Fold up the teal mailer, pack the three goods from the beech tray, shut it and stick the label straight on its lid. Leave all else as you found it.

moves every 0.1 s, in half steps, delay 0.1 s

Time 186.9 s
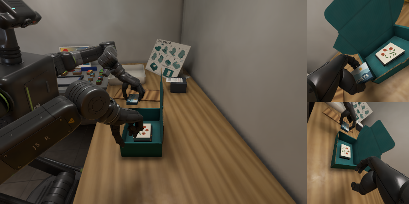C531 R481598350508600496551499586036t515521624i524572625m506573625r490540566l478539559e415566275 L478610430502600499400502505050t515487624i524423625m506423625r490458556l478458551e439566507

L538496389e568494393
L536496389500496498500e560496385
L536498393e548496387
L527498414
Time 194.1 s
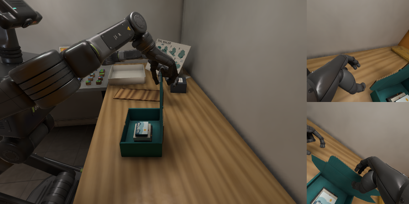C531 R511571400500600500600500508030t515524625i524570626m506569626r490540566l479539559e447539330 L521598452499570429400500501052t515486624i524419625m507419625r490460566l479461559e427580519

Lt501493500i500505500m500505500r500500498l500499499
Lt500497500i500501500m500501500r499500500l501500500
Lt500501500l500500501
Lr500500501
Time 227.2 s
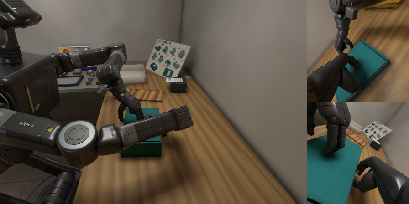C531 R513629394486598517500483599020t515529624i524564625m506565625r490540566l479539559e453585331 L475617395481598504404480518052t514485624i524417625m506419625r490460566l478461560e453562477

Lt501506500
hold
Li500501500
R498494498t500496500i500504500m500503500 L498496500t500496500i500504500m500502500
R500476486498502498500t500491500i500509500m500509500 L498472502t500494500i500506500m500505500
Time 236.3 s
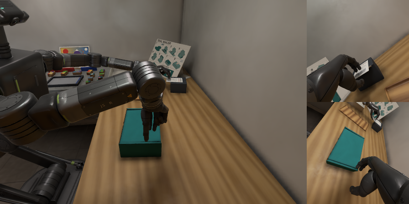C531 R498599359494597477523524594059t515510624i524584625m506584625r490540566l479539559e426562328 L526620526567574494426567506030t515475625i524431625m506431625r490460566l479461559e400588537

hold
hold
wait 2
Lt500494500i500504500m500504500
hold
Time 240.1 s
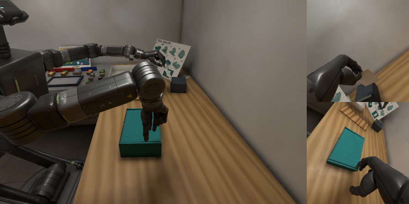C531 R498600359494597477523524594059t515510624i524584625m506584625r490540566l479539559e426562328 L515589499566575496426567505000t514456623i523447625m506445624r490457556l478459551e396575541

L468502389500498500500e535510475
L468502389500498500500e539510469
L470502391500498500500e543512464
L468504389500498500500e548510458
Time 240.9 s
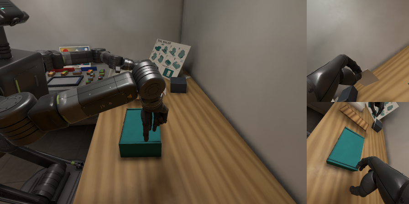C531 R498599359494597477523524594059t515510624i524584625m506584625r490540566l479539559e426562328 L503591454567575498426567503000t514456623i522447625m506445624r490457556l478459551e413579525

L470504391500496500500e555508420
L470504391e551508416
L468502391500498500500e549508410
L468502391500498500500e543506405
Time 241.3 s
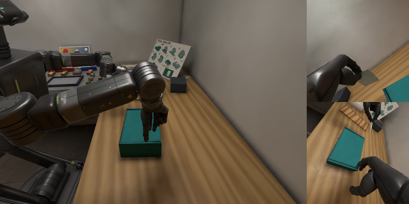C531 R498600359494597477523524594059t515510624i524584625m506584625r490540566l479539559e426562328 L497592432567574499426567501000t514456623i522447625m506445624r490457556l478459551e424580509

L468504393500496500500e538506401
L470500393e532502397
L468504391e526504393
L468504393500498500500e518504393
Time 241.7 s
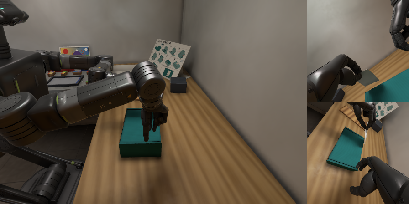C531 R498600359494597477523524594059t515510624i524584625m506584625r490540566l479539559e426562328 L491593410567575501425567500000t514456623i522447625m506445624r490457556l478459551e430581489

L473502415m499509496e509502412
L485498457
hold
hold
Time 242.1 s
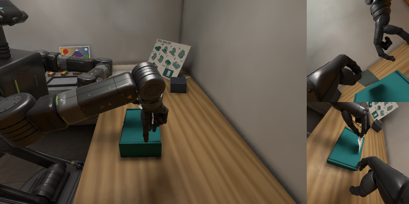C531 R498600358494597477523524594059t515510624i524584625m506584625r490540566l479539559e426562328 L488593399567575501425567499000t514456623i522447625m505445624r490457556l478459551e432581477

L498498504
hold
hold
L498498504
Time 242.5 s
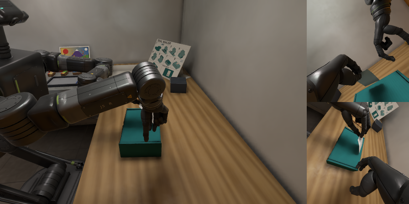C531 R498600358494597477523524594059t515510624i524584625m506584625r490540566l479539559e426562328 L488593399567575501425567499000t514456623i522447625m505445624r490457556l478459551e432581477

hold
L498498506
Lt504478489i498516492
hold
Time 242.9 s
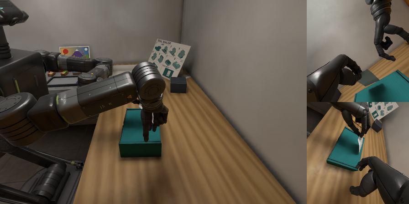C531 R498600359494597477523524594059t515510624i524584625m506584625r490540566l479539559e426562328 L488593399567575501425567499000t514456623i521447625m505445624r490457556l478459551e432582478

hold
L497512516494494500500
L497524528490488500500
L497532526492490500500
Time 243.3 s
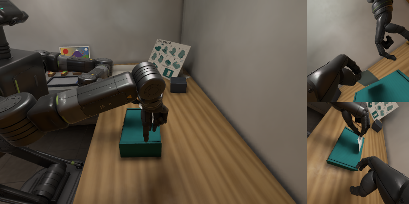C531 R498600358494597477523524594059t515510624i524584625m506584625r490540566l479539559e426562328 L487596402567575501426566494000t513456623i520447624m505445624r490457556l478459551e431584479

L495528516496494500500
L490528506
L482530501m500508496e498516502
L476530501e498514500
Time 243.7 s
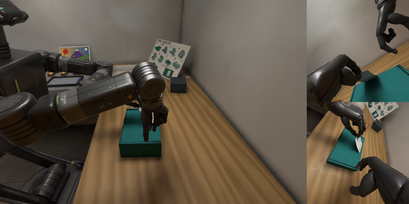C531 R498600359494597477523524594059t515510624i524584625m506584625r490540566l479539559e426562328 L486602403566575501426566491000t512457623i520448624m505446624r490457556l478459551e430588480

L476530501e496516500
L476530501t505477490e494518500
L478526501
L484516501
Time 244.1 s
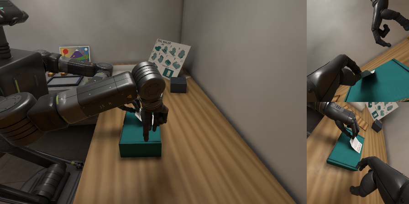C531 R498600359494597477523524594059t515510624i524584625m506584625r490540566l479539559e426562328 L481608403567575501426566491000t512457623i520448624m505445624r490457556l478459551e429591480

hold
hold
hold
hold
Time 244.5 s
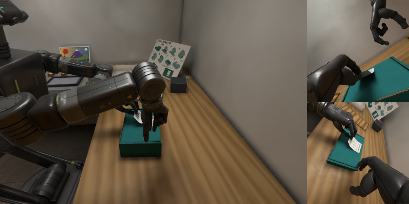C531 R498600359494597477523524594059t515510624i524584625m506584625r490540566l479539559e426562328 L481609403566575502426566491000t512457623i520448624m505445624r490457556l478459551e429592480

hold
L500496502
hold
hold
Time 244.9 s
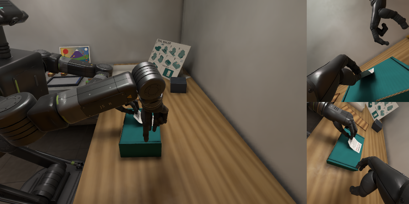C531 R498600359494597477523524594059t515510624i524584625m506584625r490540566l479539559e426562328 L481609403566575501426566491000t512457623i520448624m505445624r490457556l478459551e429592480

L498498504
hold
hold
L498496498
L498496492500498498500
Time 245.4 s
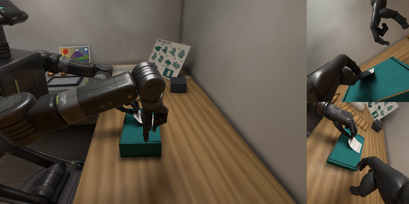C531 R498600359494597477523524594059t515510624i524584625m506584625r490540566l479539559e426562328 L481609403566575501426566491000t512457623i520448624m505445624r490457556l478459551e429592480

L498494490
L498496492500498500500
L498496496
hold
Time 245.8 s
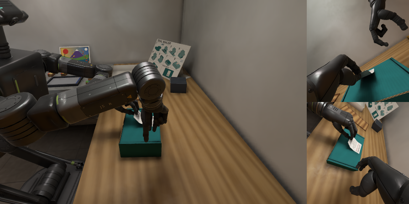C531 R498600358494597477523524594059t515510624i524584625m506584625r490540566l479539559e426562328 L481609401567574502426567490000t512457623i520448624m505445624r490457556l478459551e429592477

hold
hold
L496496496500498500500
L492496492500496500500
L490498488498496500500
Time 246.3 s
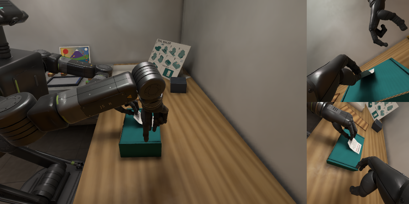C531 R498600359494597477523524594059t515510624i524584625m506584625r490540566l479539559e426562328 L481609400567575503426566490000t512457623i520448624m505445624r490457556l478459551e430592475

L492498488498496500500
L492498488500496500500
L492498490500496498500
L492498494500496498500
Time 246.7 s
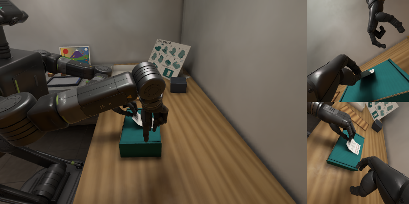C531 R498600359494597477523524594059t515510624i524584625m506584625r490540566l479539559e426562328 L479609398566575505426566487000t512457623i520448624m505445624r490457556l478459551e429593471

L496498500500498500500
hold
hold
hold
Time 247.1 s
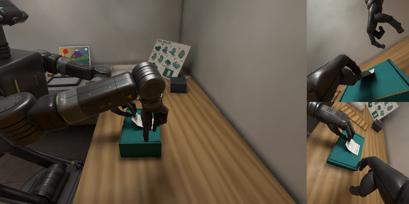C531 R498600359494597477523524594059t515510624i524584625m506584625r490540566l479539559e426562328 L479609397566575505427566486000t512457623i520448624m505445624r490457556l478459551e429593471

R493508534 L496504502
R490518568 L494510502
R487524590e507508518 L492514502
R489522586 L494514502e500502500
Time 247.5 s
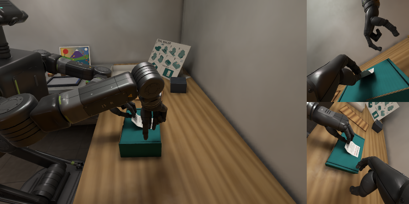C531 R497602367494597477523524594059t515510624i524584625m506584625r490540566l479539559e427563330 L478610397566575505427566486000t512457623i520448624m505445624r490457556l478459551e429594471

R487522586 L492514502
R487522586 L492512502
R487524578 L494508502
R490528568
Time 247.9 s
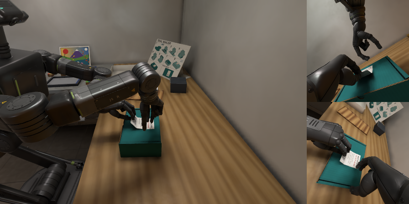C531 R495607384494597477523524594059t515510624i524584625m506584625r490540566l479539559e429565336 L477614397566575505427567486000t512457623i520448624m505445624r490457556l478459551e429595471

R492532546
R495534524
R498534508
R498532502
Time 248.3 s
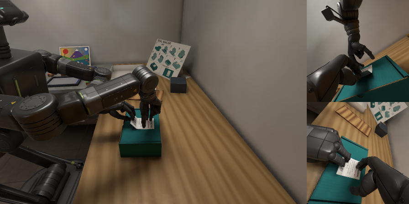C531 R494614392494597477523524594059t515510624i524584625m506584625r490540566l479539559e430569338 L477614397566575505427566486000t512457623i520448624m505445624r490457556l478459551e429595471

R498518500
hold
R498510498i500502501m500502501
Rm501502501
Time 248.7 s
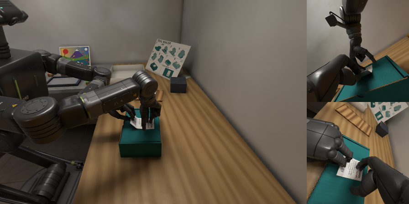C531 R494616392495597478523523595058t515510624i524582625m506583625r490540566l479539559e430570338 L477614397567574505427567486000t512457623i520448624m505445624r490457556l478459551e429595471

Ri500503501m501503501
Lt503488496i500509497m500504499
Ri500504500m500503501 Lt501500500i500501500m500501500
Rm500504501 Lt500501500i500499500m500499500
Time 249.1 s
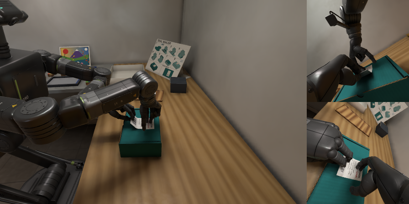C531 R494616392495597478523522595058t515509624i524582626m506583625r490540566l479539559e430570338 L477614397567574505427567486000t512457624i520448625m505445625r490457556l478459551e429595471

Ri500505500 Lt500501500i499498500m500498500
Lt500501500i499497500m500497500
Ri500505500m500504501 Lt500502500i499497500m500497500
Lt501510500i501493500m500494500r500502503l500500502
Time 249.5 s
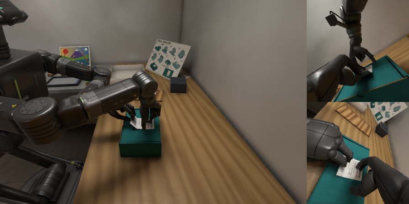C531 R494616392495597478523522595059t515509624i524583625m506583625r490540566l479539559e430570338 L477614397566575505427566486000t512459624i519445625m505443625r490457556l478459551e429595471

Ri500506500 Lt503512500i503494500m501496500r500501503l500501503
Rm500504501 Lt504512500i503495501r500502507l501502506
Rm500505501 Lt505508500i503498501m501499500r500500504
Lr500501502l500500503
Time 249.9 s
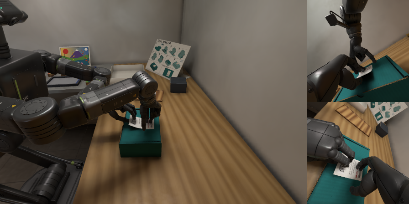C531 R494616392495597478523522595059t515509624i524583625m506583625r490540566l479539559e430570337 L477614398566575506427567486017t513471624i522438625m506438625r490459561l478460556e429595471

Ri501507500 Lt504503500r500500502l500500502
L490498498t503501501l500500502
L476500499t502500501r500500502
Ri500507500 L464502499t502499501r500500502
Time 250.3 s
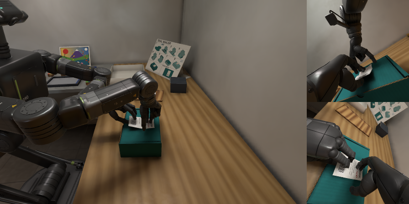C531 R494616392495597478523522595059t515509624i524583625m507584625r490540566l479539559e430570337 L477614397567574506427567486019t516472624i523438626m506438625r490459564l478461559e429595471

Ri500507500 L456502496
L463494515502504506500t498498500
L474476543503508518500t498497500r500501501e506484550
L484458569503514526500t498497500e507470582
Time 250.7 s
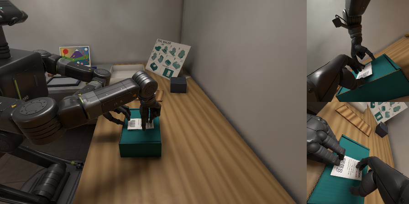C531 R494616392495598479523522595061t515509624i524585626m506586625r490540566l479539559e430570337 L469614399565576505425565488018t517471625i523438626m506438625r490459565l478461559e429595474

L485452578505516530500e503466592
L488460562505514524500
Ri500505499 L493478532
L496492508500502504500
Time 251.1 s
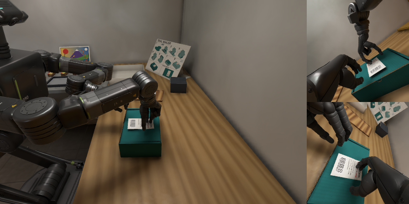C531 R494616392495597478523522595061t515509624i524585626m506585625r490540566l479539559e430570337 L466606412551586501414551498016t516469625i523438626m506438625r490460566l478461559e429590488

Rm500503502
Ri500504500
hold
Ri500502501
